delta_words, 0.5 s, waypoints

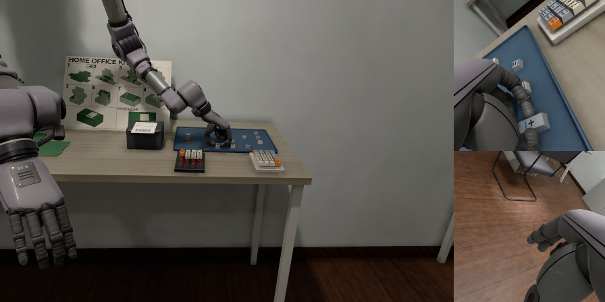R -274 367 472, 0 100 0, 71 0 -71, 96, tips 15 -12 123, 26 105 124, 5 106 125, -16 106 122, -40 102 103. L -3 455 1164, 0 100 0, -98 0 -17, 4, tips 15 -32 109, 22 -58 110, 5 -43 71, -11 -40 63, -27 -38 57. Base. Camera 460, 2 38 93, 100 -6 0

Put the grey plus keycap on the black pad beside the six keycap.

R down 1 L left 36 up 42 near 50 close 3t500497499i500502500m500500500r500500499 B500500500
